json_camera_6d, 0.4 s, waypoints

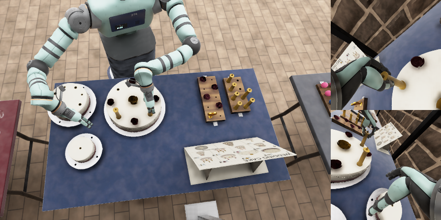R -384 45 966, 2 30 95, 85 50 -18, 81, tips 13 -10 103, 18 89 104, 3 90 105. L -80 -7 1034, -5 40 92, -37 -86 35, 13, tips 12 -26 105, 18 -52 106, 3 -52 105. Base. Camera 1117, 5 -39 -92
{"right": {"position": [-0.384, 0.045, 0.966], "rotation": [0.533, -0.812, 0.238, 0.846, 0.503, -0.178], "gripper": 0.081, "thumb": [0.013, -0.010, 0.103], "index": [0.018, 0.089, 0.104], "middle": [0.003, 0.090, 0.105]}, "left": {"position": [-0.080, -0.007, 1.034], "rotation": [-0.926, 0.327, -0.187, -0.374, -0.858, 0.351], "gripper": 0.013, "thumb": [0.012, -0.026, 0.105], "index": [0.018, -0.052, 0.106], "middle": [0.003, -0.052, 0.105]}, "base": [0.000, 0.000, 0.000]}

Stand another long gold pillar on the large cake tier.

{"right": {"position": [-0.384, 0.045, 0.966], "rotation": [0.536, -0.811, 0.234, 0.843, 0.504, -0.184], "gripper": 0.081, "thumb": [0.013, -0.010, 0.103], "index": [0.018, 0.089, 0.104], "middle": [0.003, 0.090, 0.105]}, "left": {"position": [-0.079, -0.007, 1.034], "rotation": [-0.926, 0.327, -0.187, -0.374, -0.858, 0.352], "gripper": 0.019, "thumb": [0.012, -0.023, 0.105], "index": [0.018, -0.055, 0.106], "middle": [0.003, -0.056, 0.106]}, "base": [0.000, 0.000, 0.000]}
